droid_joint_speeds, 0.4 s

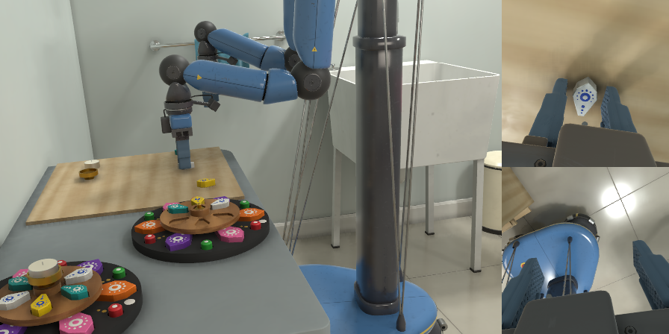R joints 20 -7 120 0 -114 -10, 362 -318 879, 0 0 -100, -17 -99 0, 94. L joints -1 -3 107 0 -104 10, 415 209 827, 0 0 -100, 16 -99 0, 38. Torso joints 710. Base. Camera 267 1516 1207, -1 -95 -30, -100 3 -6

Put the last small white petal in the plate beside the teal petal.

[0.00, 0.00, 0.00, 0.00, 0.00, 0.00, 0.00, 0.00, 0.00, 0.01, 0.00, -0.01, 0.00, 0.83, 0.000, 0.000, 0.000, 0.000]
